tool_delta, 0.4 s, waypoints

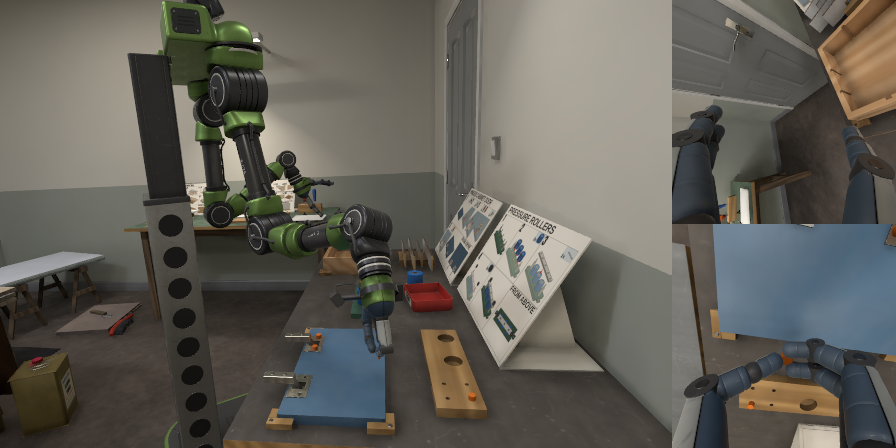R 60 367 608, 0 100 2, -13 -2 99, 0, tips 0 -10 129, 12 7 130, -12 8 131. L -59 198 1573, 76 51 40, -31 83 -47, 126, tips 0 75 145, 12 -74 147, -12 -74 147. Base. Camera 443, -1 20 98, 100 5 0

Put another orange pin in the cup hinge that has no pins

R607531507500500500499t500502499i500498499m500498499 L500500500 B500500500
